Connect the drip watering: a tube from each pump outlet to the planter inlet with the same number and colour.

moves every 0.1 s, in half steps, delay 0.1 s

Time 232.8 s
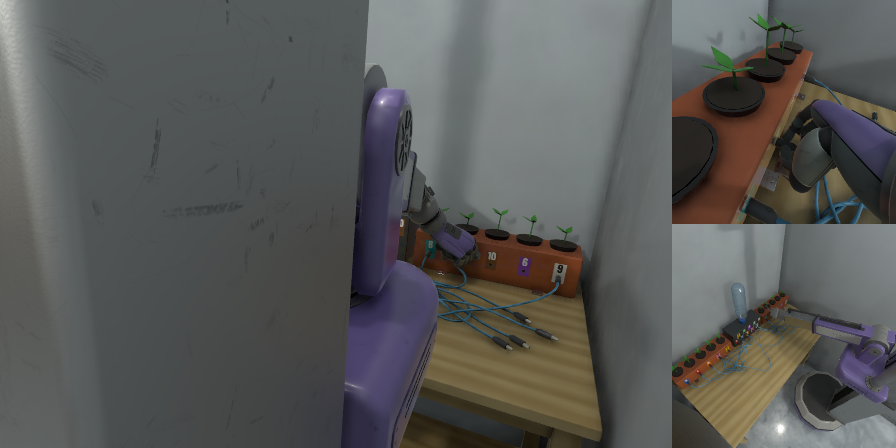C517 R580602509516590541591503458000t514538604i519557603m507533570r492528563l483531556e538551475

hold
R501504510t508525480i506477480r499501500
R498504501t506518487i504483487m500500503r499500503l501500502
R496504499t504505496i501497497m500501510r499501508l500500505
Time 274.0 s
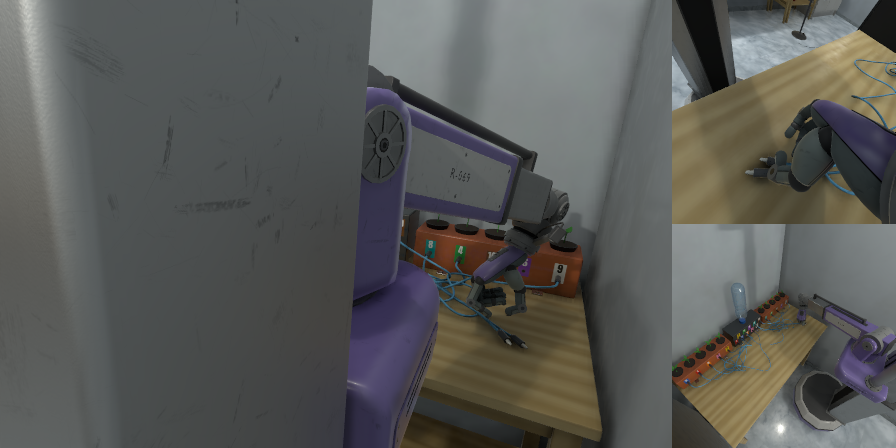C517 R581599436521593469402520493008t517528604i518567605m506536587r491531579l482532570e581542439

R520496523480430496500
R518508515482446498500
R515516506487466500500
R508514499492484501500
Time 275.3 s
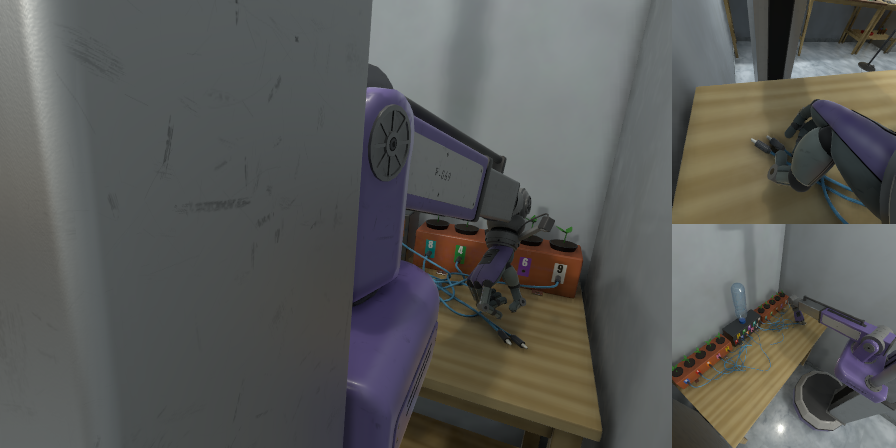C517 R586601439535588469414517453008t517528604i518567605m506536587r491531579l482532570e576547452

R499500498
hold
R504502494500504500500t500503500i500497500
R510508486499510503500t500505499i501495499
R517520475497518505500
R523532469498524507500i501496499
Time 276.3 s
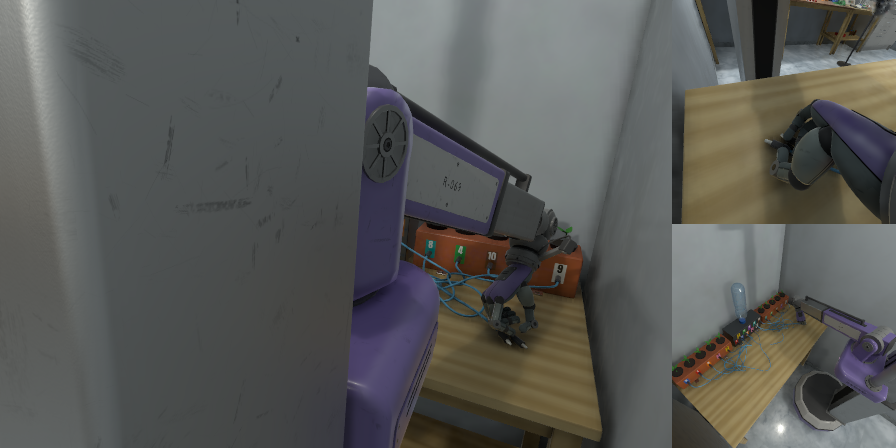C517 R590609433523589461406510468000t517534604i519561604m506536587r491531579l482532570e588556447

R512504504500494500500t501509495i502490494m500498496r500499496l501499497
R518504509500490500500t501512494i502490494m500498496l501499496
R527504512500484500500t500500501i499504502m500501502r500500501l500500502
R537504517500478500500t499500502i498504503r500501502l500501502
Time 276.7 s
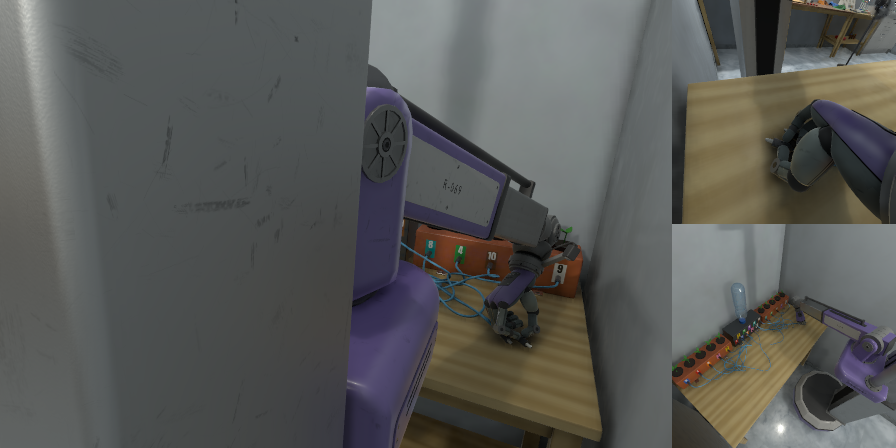C517 R593610434523590462407509464000t518536603i520557602m506535583r491530576l483531567e590557450

R540504518502478499500i498505503m500502504
R532508512501486497500t500499501i499502502m500501503l500501502
R519512506499492498500m500501502
R510518503
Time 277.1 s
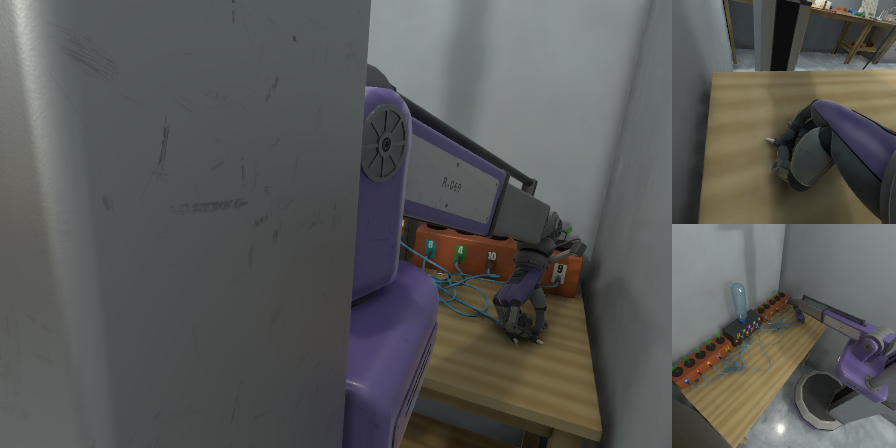C517 R599610437527590466412508453000t517536604i518561605m506537588r491532578l482532570e593557453

R503520501i500500499
hold
R502518499500500494500i500499500
Rm501501500
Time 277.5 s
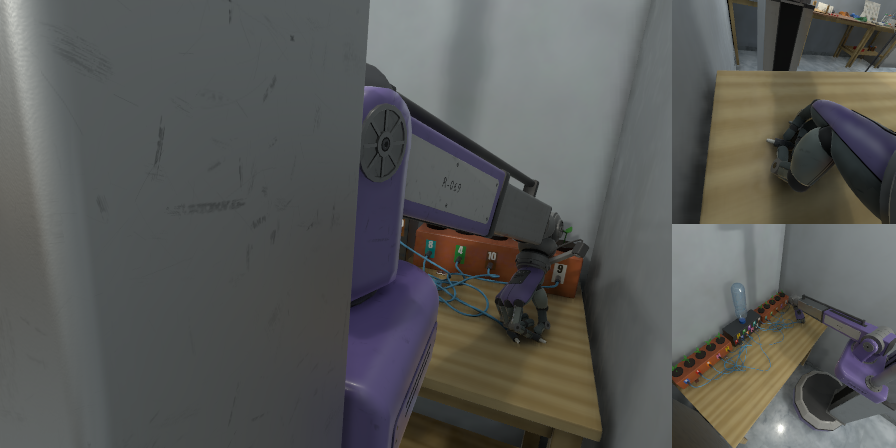C517 R599611437525590466413506452000t518535604i518561604m506536588r491532579l482532570e593557454

Rm501501499
Rt500502500m501500499
Rt500505500m500500499
hold
Rt500503500
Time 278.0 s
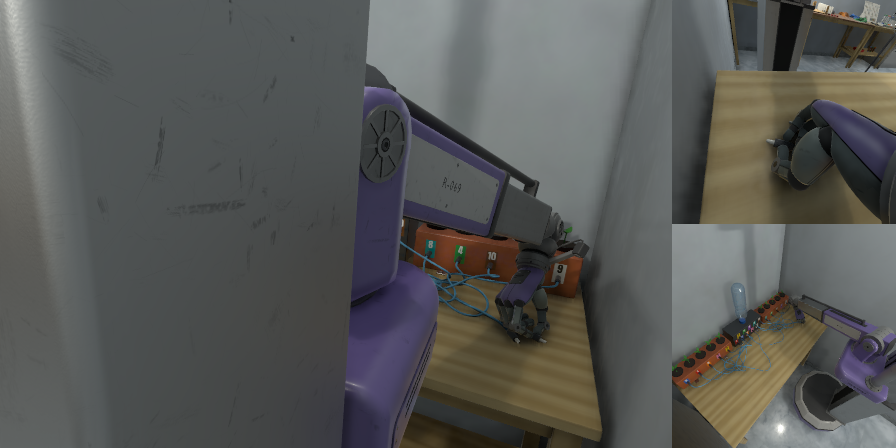C517 R599611437525590466413506452000t518538605i518560605m506536587r491532579l482532570e593557454

Rt500500498i501497498m501500499r500499499
Rt500503497i501494497m501499496r500499496l501499497
R502514499t500505496i501492496m501498496l501499496
R498498494502504493500m501498496r500499496l502499496
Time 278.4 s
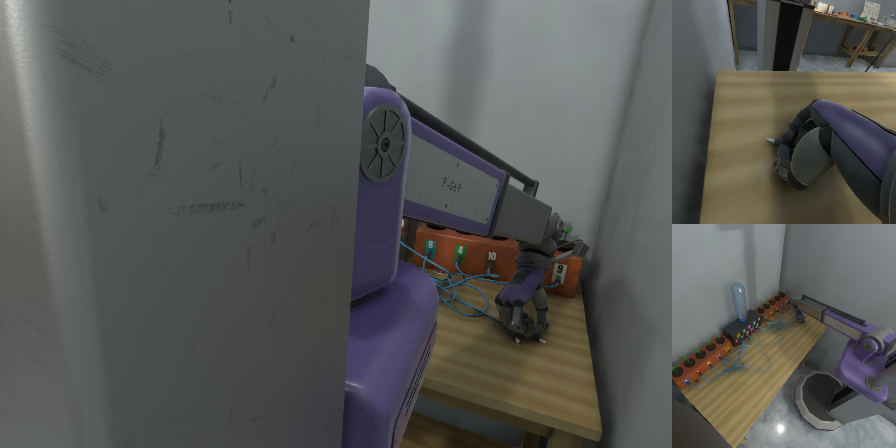C517 R599611437526590466413507452000t517537604i519558604m506535584r491531576l482532568e593557454

R495482487504510492500t501507496i501494497m501498496r500499496l502499496
R490484476501520491500m501498496r500499496l501500496
R485498469499526492500t501505497i501496498m500499496r500499496l501499496
R489518474497520497500t500503498i500497499m500499496r500499496l501500497
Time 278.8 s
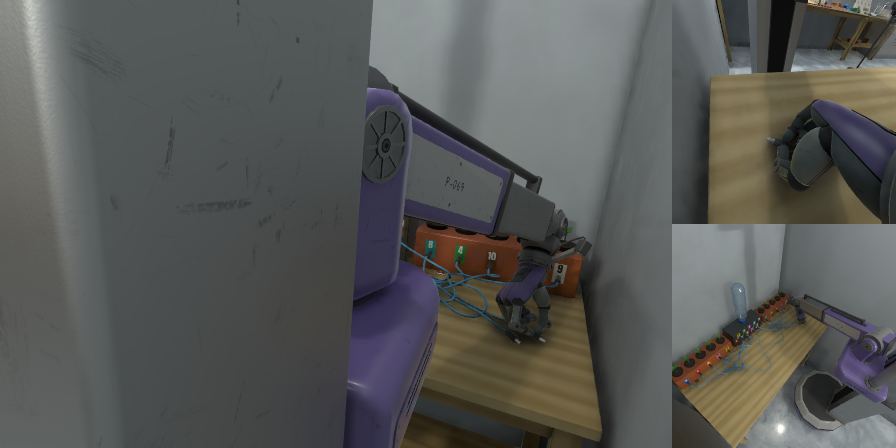C517 R598609434526590464408511462000t518537604i519558604m507533580r492530572l483531563e593555448

R493526485499512503500r500499496l500500498
R498522494m500500497r500500496
Rt501504497i501497498r500500497
Rt501505497i501496498m500501499r500500497
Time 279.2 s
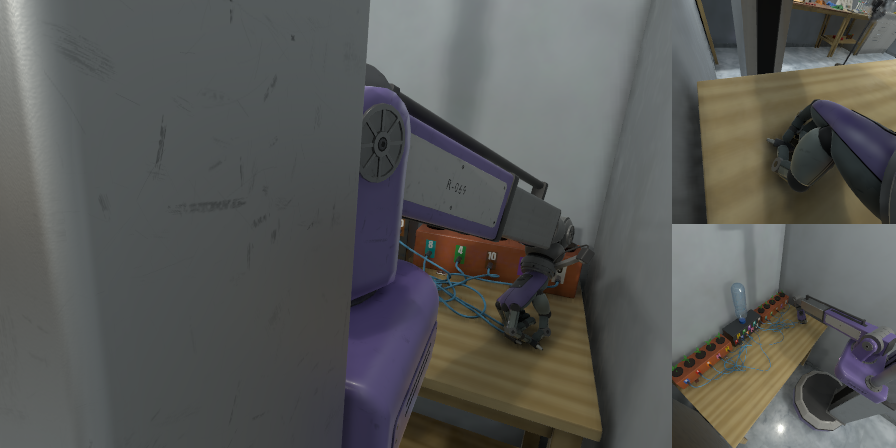C517 R596611432521590462406508467000t518537604i519558604m506531575r492529568l483531560e594557446

Rt501506497i501495497m501501498r500500497l501500499
Rt500507496r500500496l501500498
Rr500500497l500500498
Rt500503498i500497498m500501500r500500499l500500501
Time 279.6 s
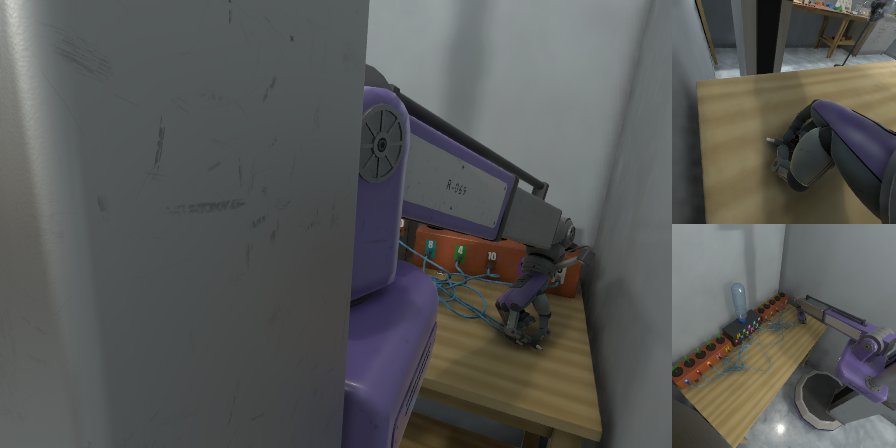C517 R596611432521590463406508467000t518537604i519558604m507531572r492529566l483531558e594557446

R504520499t501500500i501500500m499500502r500500502
R504518499t500499500i500501500
hold
R505516496t500499500
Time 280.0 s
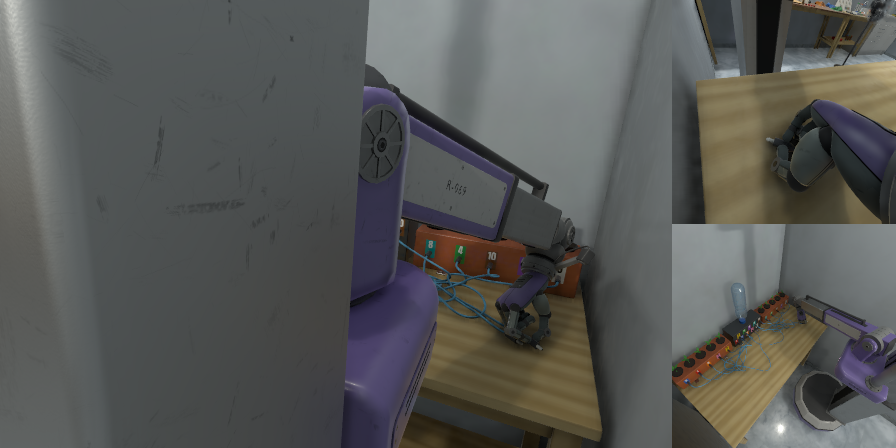C517 R596611432521590463406508468000t518536604i519559603m505530572r492528567l483531559e594557446

Rt500499500i500501501m501501501
hold
hold
Rm501502502
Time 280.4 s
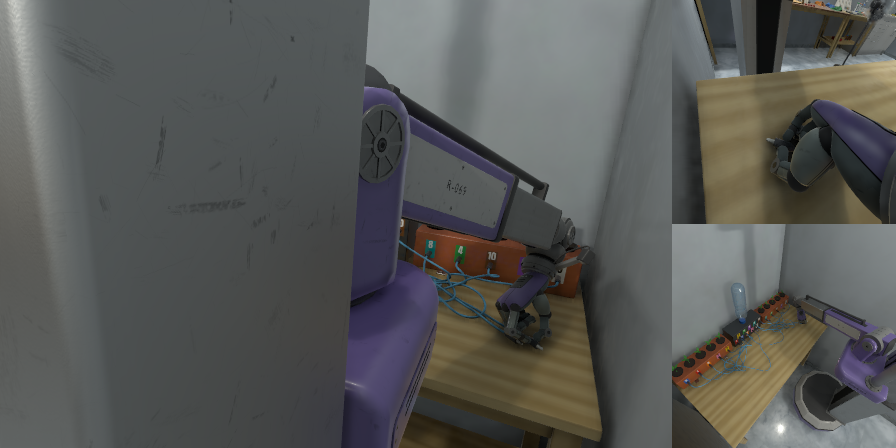C517 R596611432521590462406508468000t518535604i519559604m506530572r492528567l483531559e595557446

Rt499501500i499500500m501503505r499501504l500500504
Rt499504500m500506515r499503511l499502512
Rt500505500r499503510
Rt500505500
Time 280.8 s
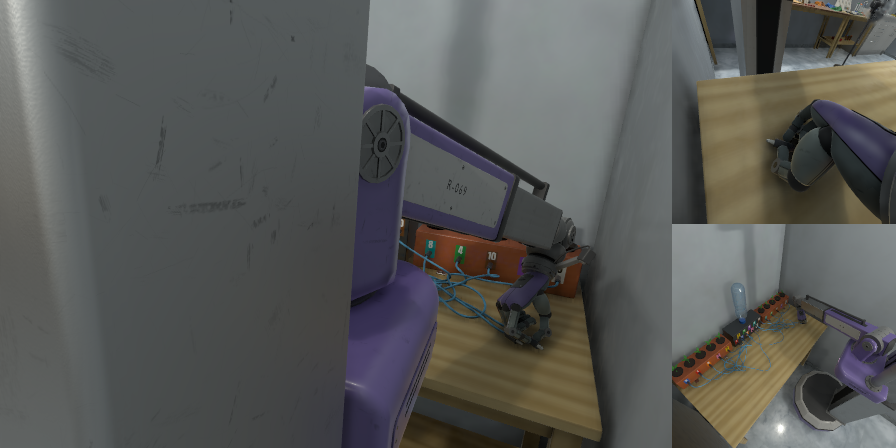C517 R597610432520590463406508468000t517537605i519560604m506532581r492530576l482532568e595557446

Rt501501498i501497498m500504506r500502502l500501502
R501518497496498495500t501502497i501495497m501501500r500500497l501500498
Rm501500498r500499496l501499496
R498506494500502494500t500504498m501500497r500499496
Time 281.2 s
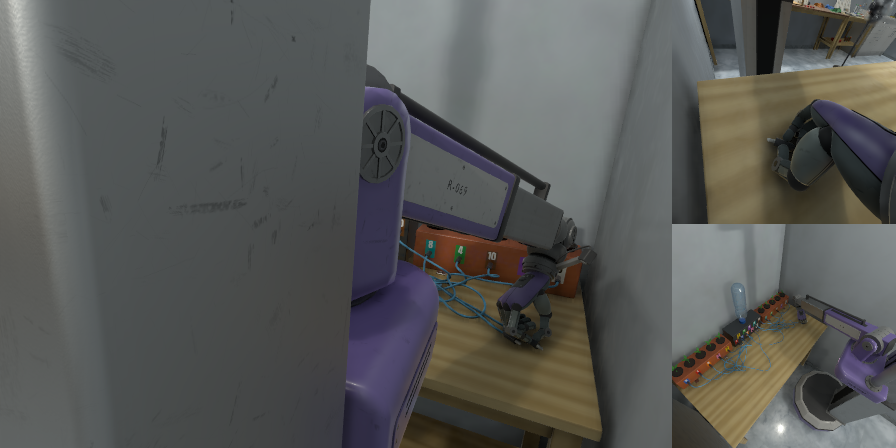C517 R596610432520590462406507468000t518537604i519559603m506533583r492530575l482532568e595557447

R495488491503506490500t500505498i501495498m501499497r500499496l501499496
R492484482501512491500t500506497m501499496r500499496l502500496
R486494471497520492500m500499496r500499496l502500496
R488514472497520497500t500503498i500497499m500499496r500499496l501500496
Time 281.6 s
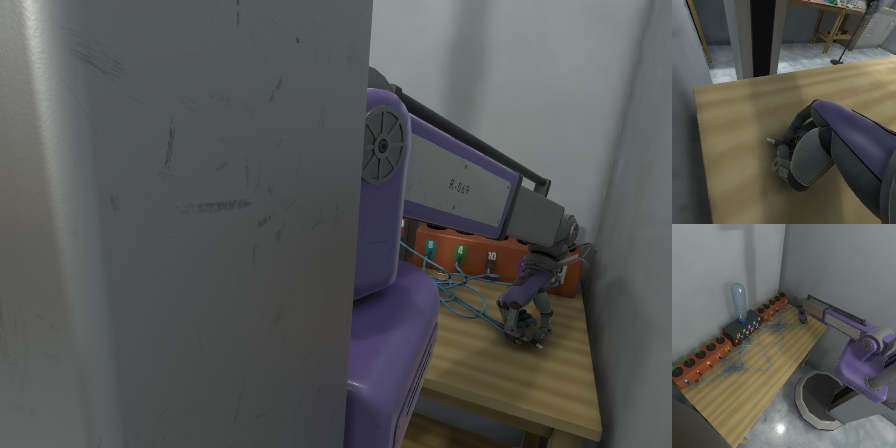C517 R595609429520590461404511475000t517537604i519558604m507532578r492529571l483531563e593554442

R492524482496512501500m500500497
R497524492497504505500t501503498m500501498r500501498l500500499
Rt501504498i501496498m500501498r500501499
Rt501505497m500500498r500501499l501500500
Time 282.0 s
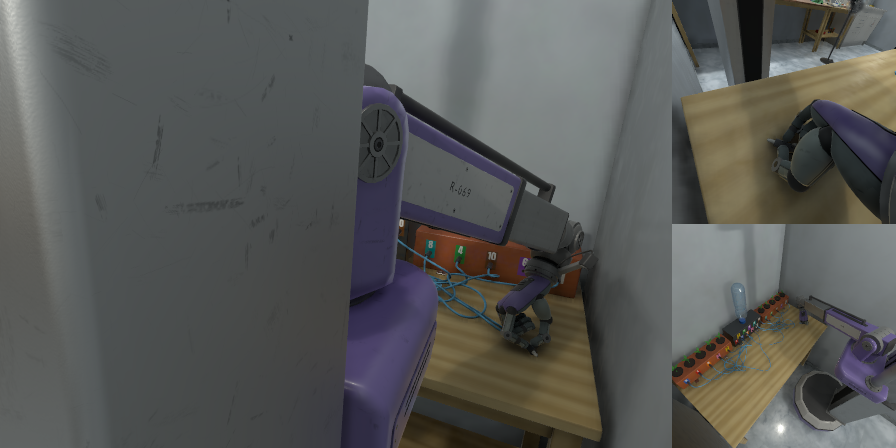C517 R593610427515590460402508481000t518537604i519558604m507533575r492528566l483531559e595556439

Ri501496498m500500497r500501498l501500499
Rt501506496i501495497m500500497
R508518497t500507496m500500497r500501498
Rt500504498i500497499m500500499r500500499
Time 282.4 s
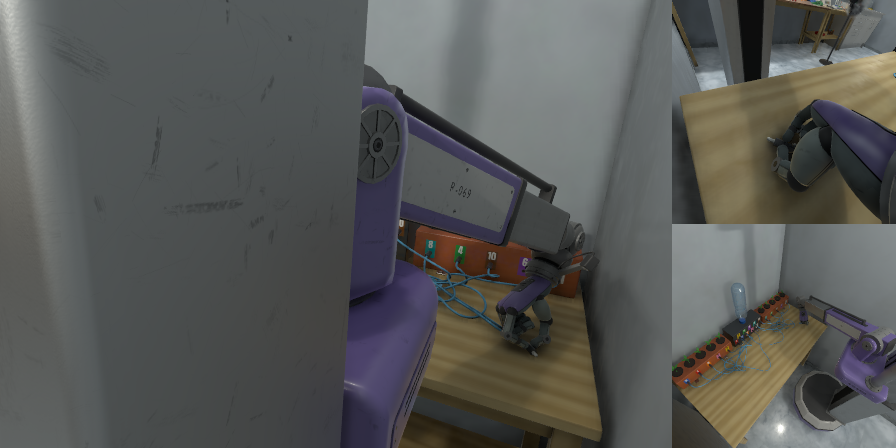C517 R593611427515591461402508480000t518536604i519557603m507533572r492528565l483531558e594556439

R508520497t500501500i500499500m500500502r500500501l500500501
Rt500499500i500501500m500500502
R508518497
Rt500499500i500502501
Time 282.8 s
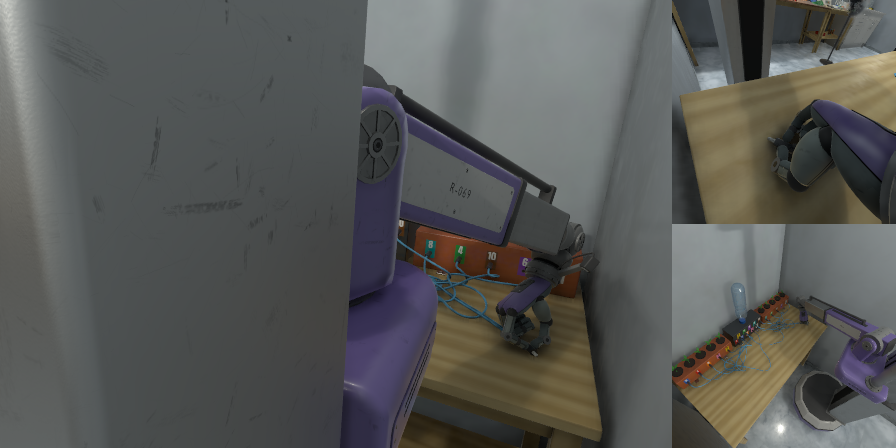C517 R593611426516590460402508480000t518536604i519558603m507533573r492528566l483531558e595557439

hold
hold
Rt499499500
Rr500499500
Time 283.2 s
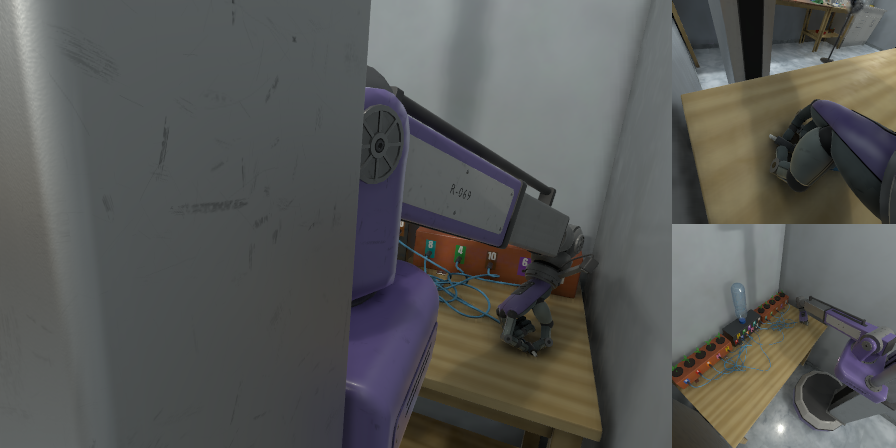C517 R593612426516590459402509480000t519535605i519559603m507533573r492528566l483531558e594558440

hold
hold
Rt499502499i499500501m500502509r499501507l500500507
Rt500513493i501490494m499503511r499503510l500501511
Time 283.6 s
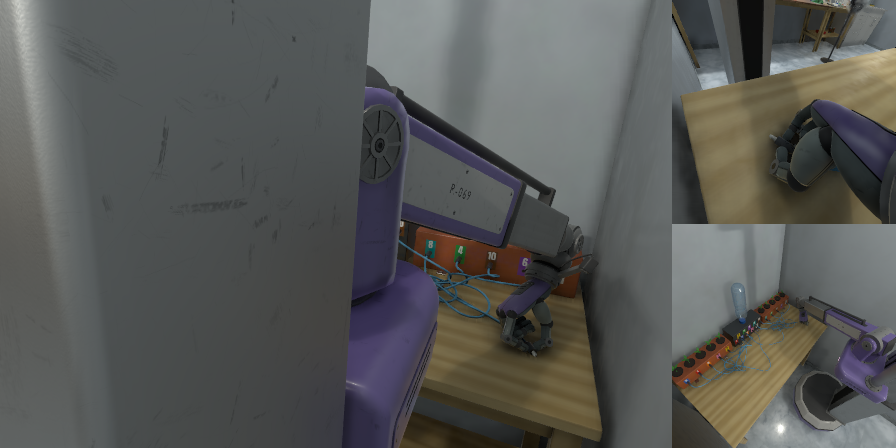C517 R593612426516590459402509480000t518534604i519559603m507533575r492528566l482531559e594558440

Rt502522486i504482487m499501506r499502506l501501507
Rt503526481i506477480m500499497r500501499l501500500
Ri505479482m500499496r500500496l502500496
R501492496501508496500t503526481i505479482m500499496r500499496
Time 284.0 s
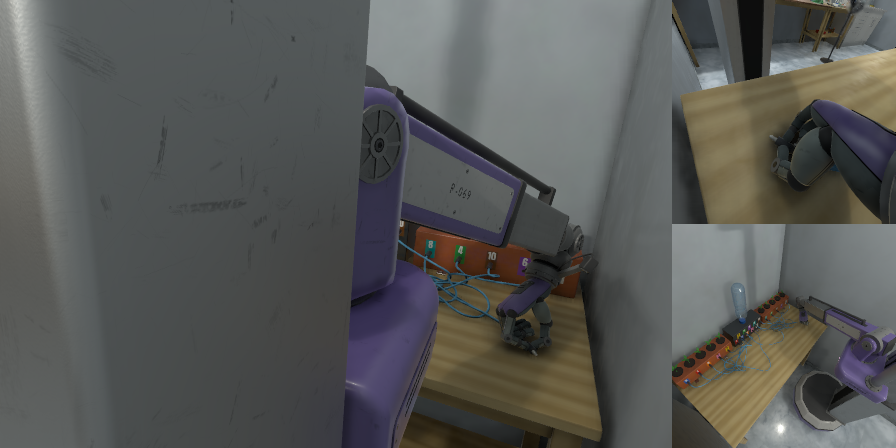C517 R593612426516590460402509480000t518536604i519556602m507533578r492530568l482531563e594558439

R493468492505516490500m500499496r500500496l501500496
R483462489511536488500i505479483m500499496
R477478487516556490500t504522484i504482486m500499496r499500496l501500496
R477500487517570494500t504518487i503485489m500499496r499499497l501500497
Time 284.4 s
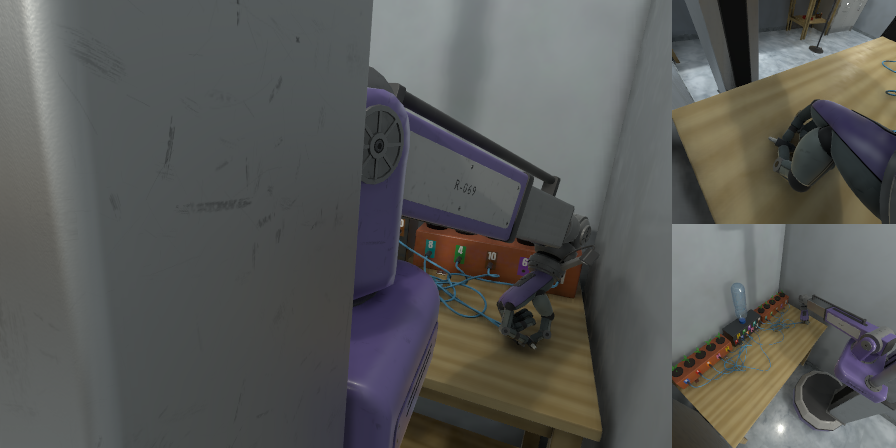C517 R590607425514591462401516504000t516537605i519557603m507533574r492529564l482531559e593550431

R480512490516572497500t504519485i504483487m500499496r499499498
R486516496514574497500t505522483i505481485m500500497
R490514501512574498500t505524480i505479482
R494510508510576499500t506525479i506478481r500500501
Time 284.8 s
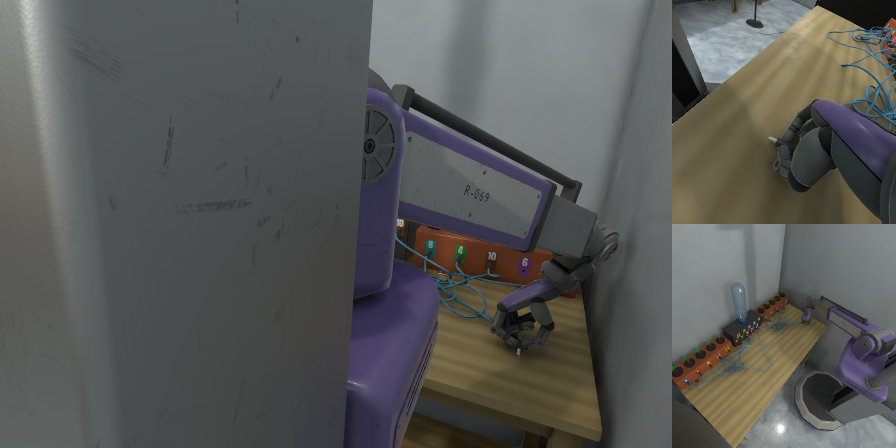C517 R587610424498595468416516552000t516537605i519557603m507532570r492529562l482530557e593551416

R498504513508576499500
R505500520506576500500
R508494525506576500500
R512490530504576501500t504527478i506478480
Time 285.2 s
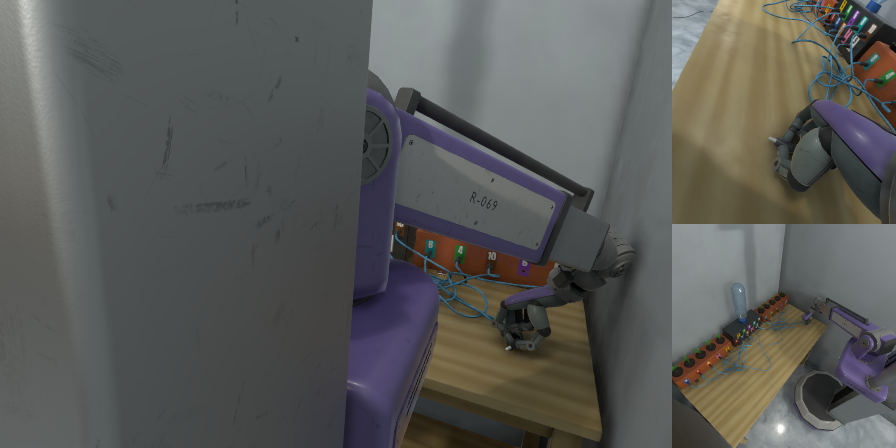C517 R586610428483596476453513587000t517537605i519557603m507532570r492529563l482530557e591550405

R513486533503576501500
R517482538503576503500
R520480540505576503500
R520480542506576504500
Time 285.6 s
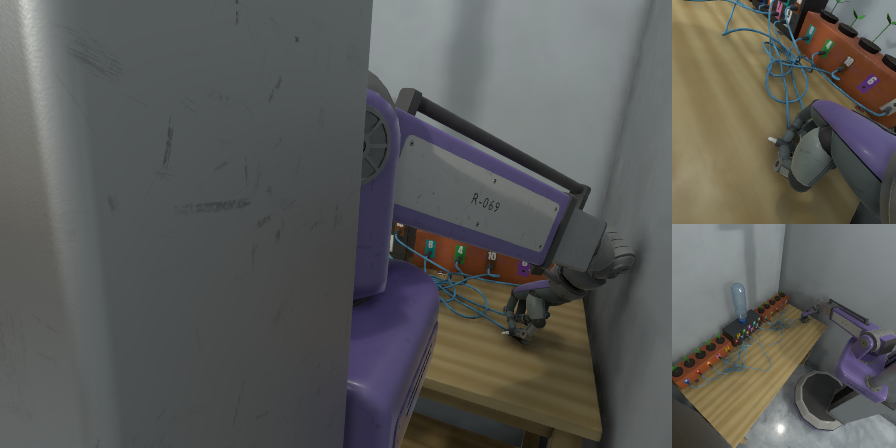C517 R589607436472596489502512599000t516538605i519557603m507532570r492529563l482530557e586548401

R521480544506576504500
R522480545506576504500
R520482546507576502500
R520482546507576502500
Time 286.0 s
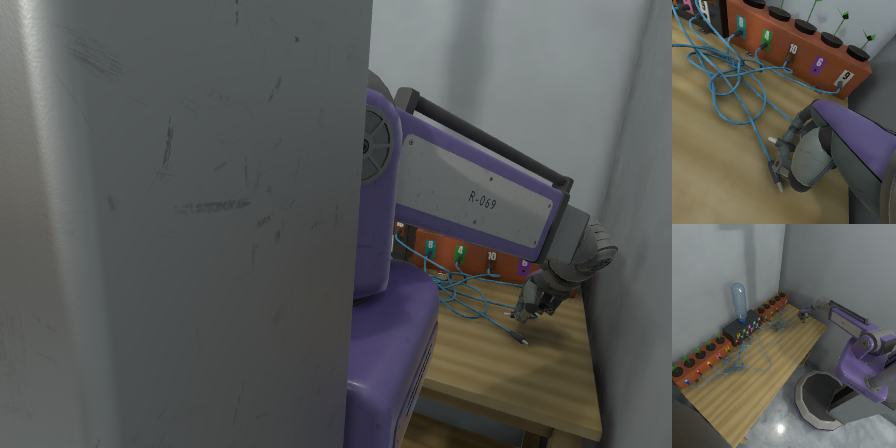C517 R593603446468594508551510586000t516538605i519557603m507532570r492529563l482530557e578546403

R520484546506576500500
R522486547506576500500
R521488548506576500500
R519490549506576498500
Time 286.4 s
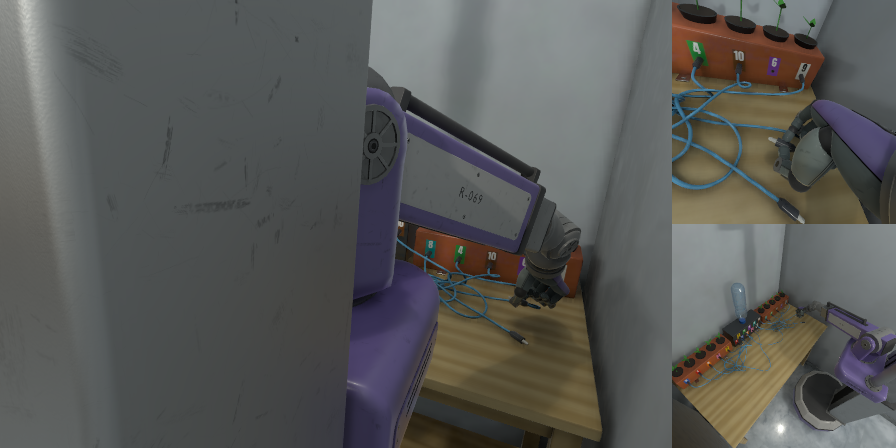C517 R598600455476593526586508550000t516538605i519557603m507532570r492529563l482530557e569544410

R519490549507576496500
R520492552507576496500
R521496556505576496500
R526502563504576494500
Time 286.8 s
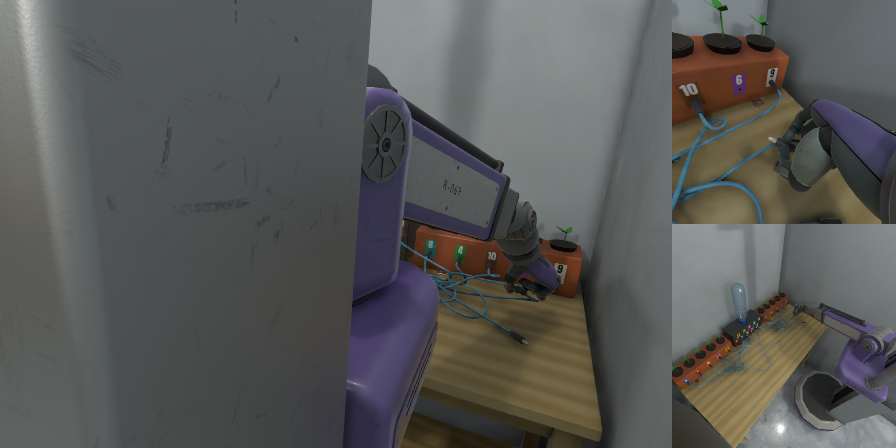C517 R602599466494592538600506501000t516538605i519557603m507532570r492529563l482530557e562545425

R530508570504576494500
R529512568504560494500
R524516557501538496500
R516514535499518498500
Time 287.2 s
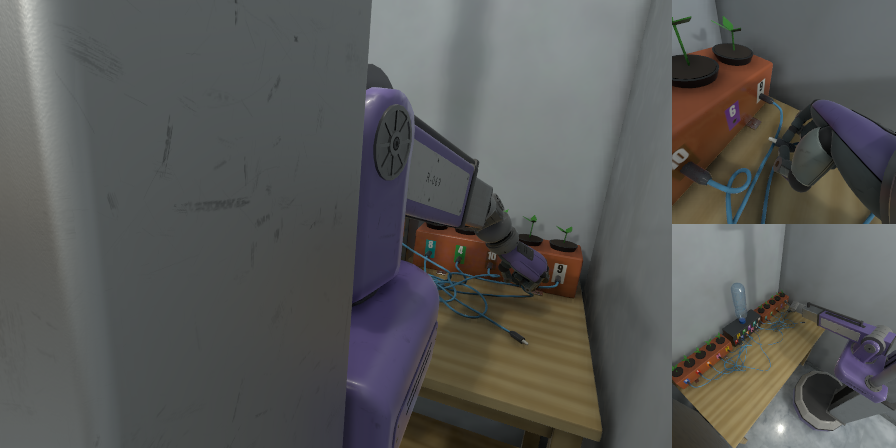C517 R608602479513591538592503461000t516538605i519557603m507532570r492529563l482530557e561549447

R507506515t505524480i505479482
Rt504521484i504482486m500500499r500500498l501501499
Rt504516489i503486490m500499498l501501498
Rt503514491i502488492m500500499
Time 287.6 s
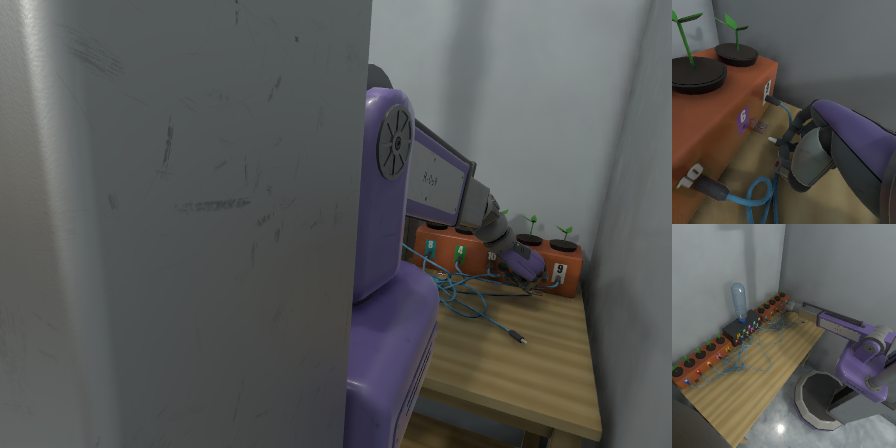C517 R609603481514592538591503459000t516537605i519557603m507532569r492529562l482531556e562550450

Rr499500500l501500500
R505498509l501500501
R513496527500502500500
R519494538
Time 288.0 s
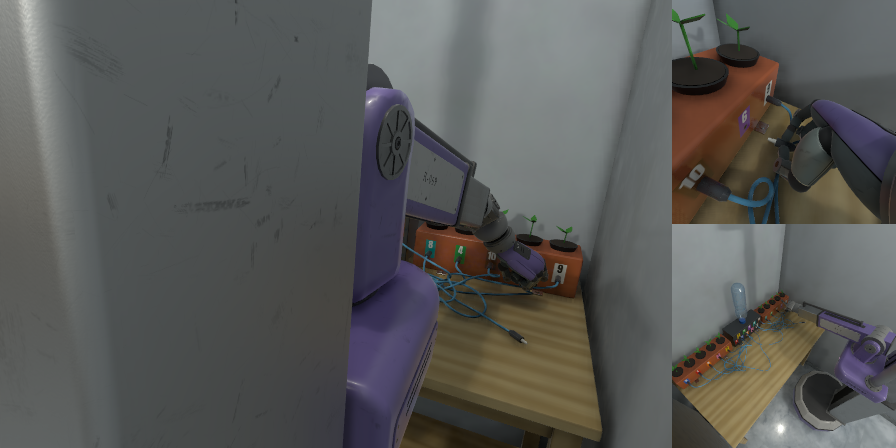C517 R610602483514592538591503459000t516537605i521557603m507532569r492529562l482531555e563550453

R519496536
R513496527
R508498518
R506498513
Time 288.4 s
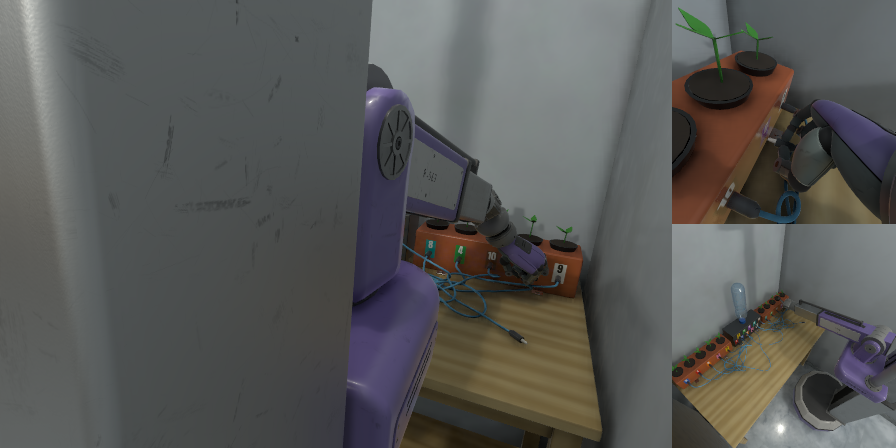C517 R613602489514592537591503458000t516537605i521557603m507532569r492529562l482531556e566549459

R506498511
R504498507
Rt505515490i502487491m500500501l501500501
Rt505518488i502484489
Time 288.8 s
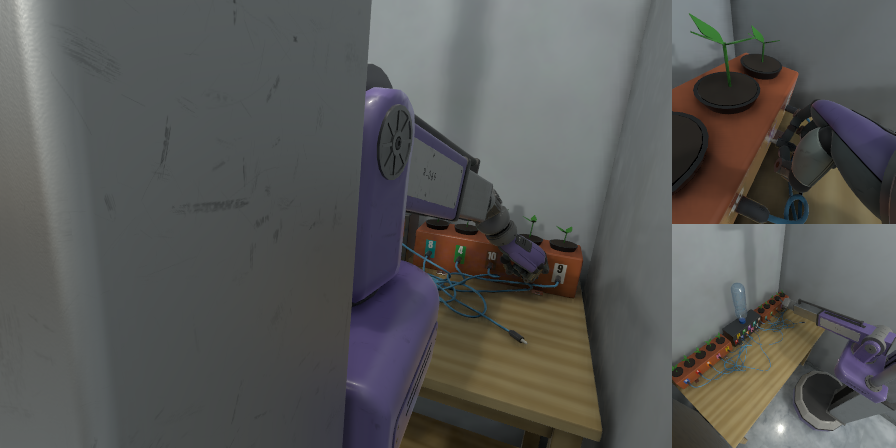C517 R614602491514592538591503458000t515537605i520557603m507532569r492529562l482531556e567549460

Rt506521485i503483487
Rt506523483i505481485l501500501
Rt506525480i505479482
Rt507527478i506477480
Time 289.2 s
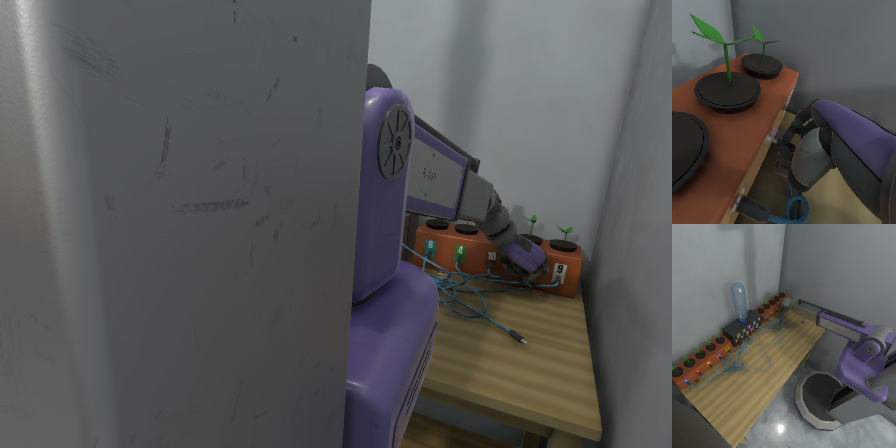C517 R614602491514592538591503458000t516537605i519557603m507532570r492529563l482531556e567549460

hold
hold
R503500503i506478480
R504500505
hold
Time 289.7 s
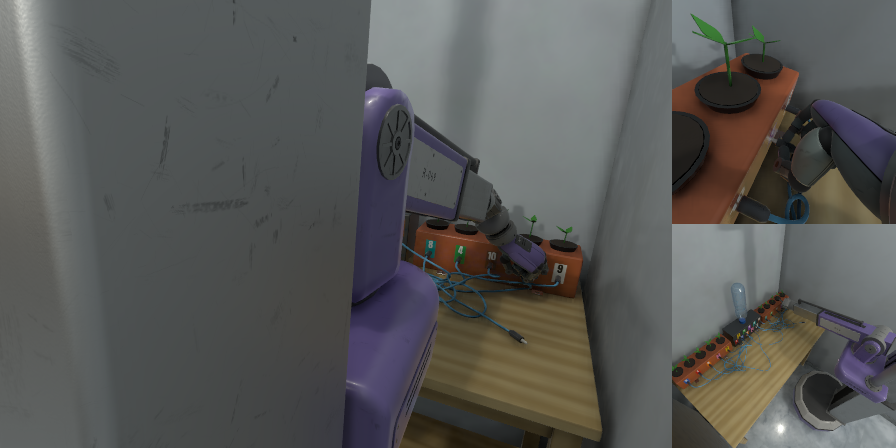C517 R614602491514592538591503458000t516537605i519557603m507532570r492529563l482531556e567550460

R503500508
R504500511
R505500515
R508500516
R508500523
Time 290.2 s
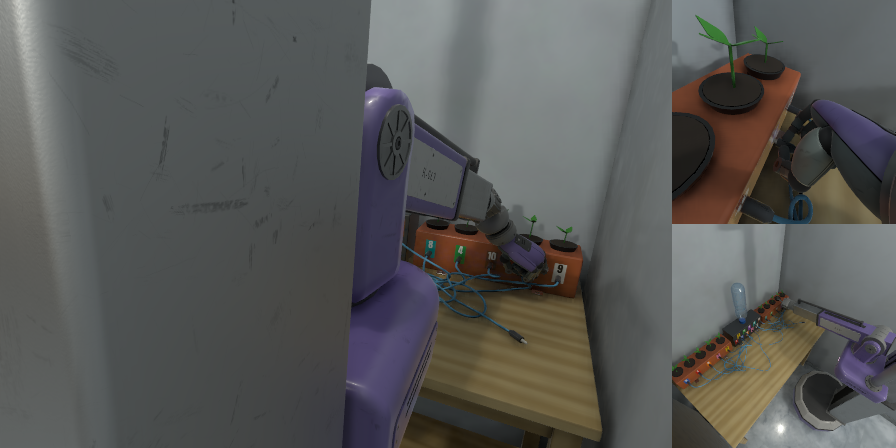C517 R614602492514592538591503458000t516537605i519557603m507532570r492529563l482531556e567550462

R508500525
R508500525
R506502519
hold
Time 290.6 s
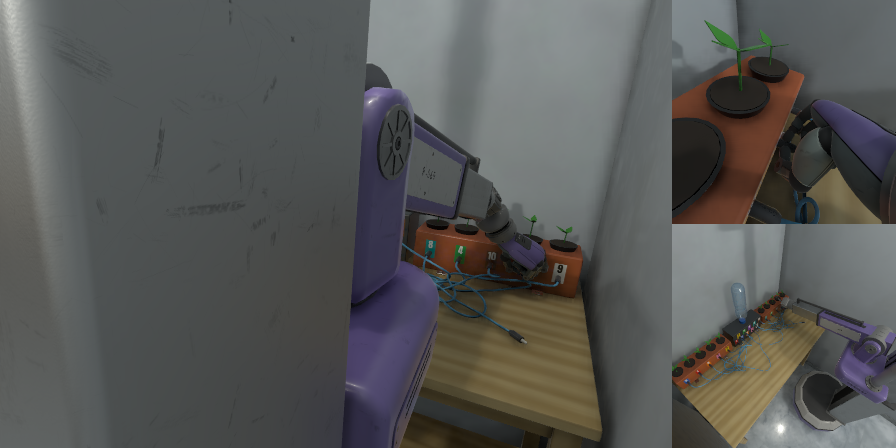C517 R615602493515592537590503458000t515538604i519557603m507532570r492529563l482531556e568550463

Rt507526478i506477479
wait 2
R501502508t504515491i503487491
R498502501t501500500i500499500l500500501
R497502499t500499500i500501500l500500501
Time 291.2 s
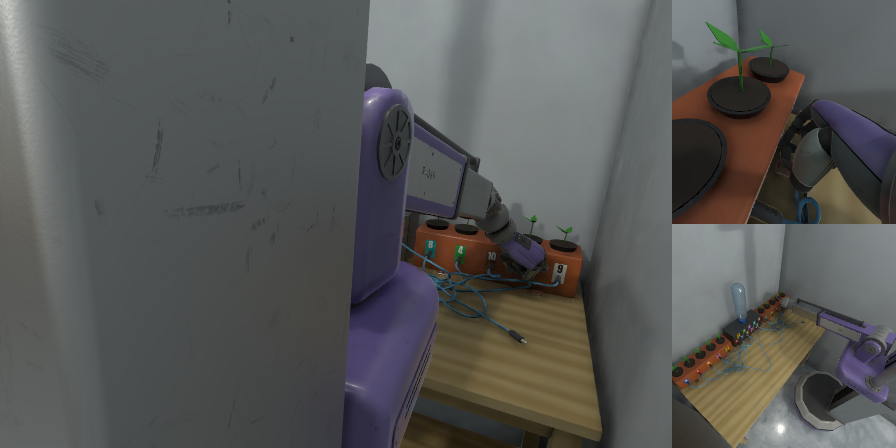C517 R614601494515591538591503458000t514538604i519558604m507532570r492529563l482531556e567549463

R497502499t500498500l501500500
Rl501500500
R496500495t500498500i500500501
R489484479500490500500t500495500i499504501m500500501r500500501l500500501
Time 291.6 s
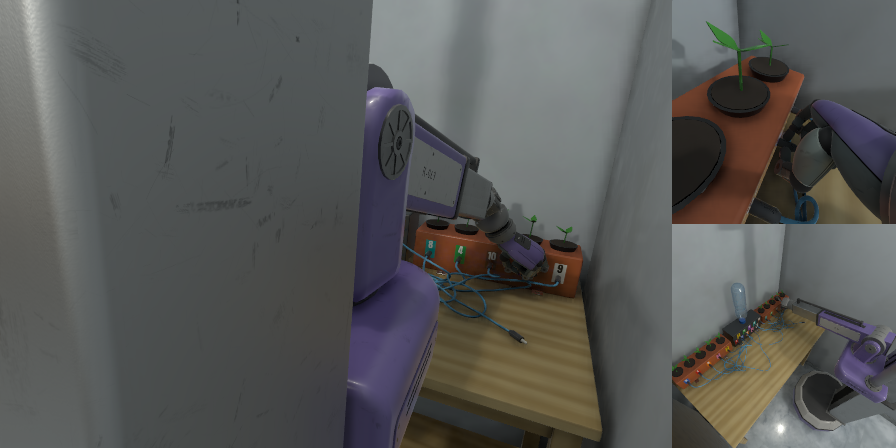C517 R614601493514591538591503458000t514536604i519560604m507532570r492529563l482531556e567549462

R478466461499478503500t502491500i498509502m500500503r500500503l500500502
R470460443497456503500t503494500m500501511r500501510l500501507
R466466436495438504500i500504500m500502509r500501508l501501511
R466480436495428504500m500503509l501501506
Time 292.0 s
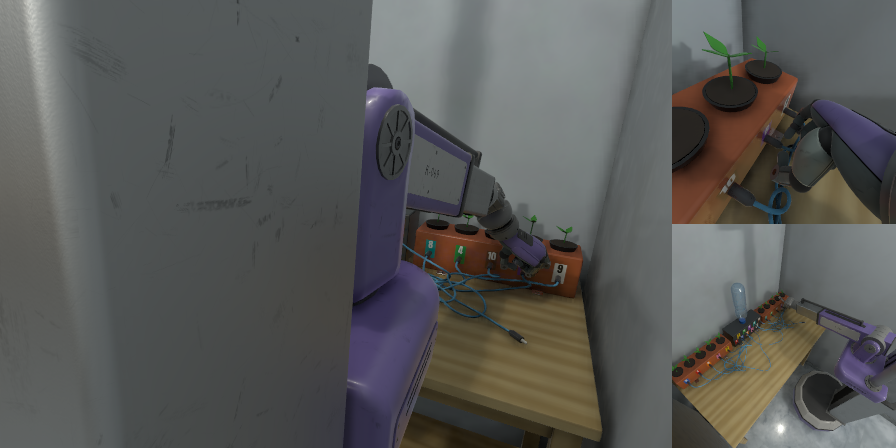C517 R609596485505592538597504477007t516528604i517568606m507532576r492529569l482531560e565543446

R466490442493424504500m500502506r500501504l500501504
R470498449492424503500t501500500i500499500m499502507r499501503l500501502
R471500451492424503500l500501503
R471502453492424503500r500501503
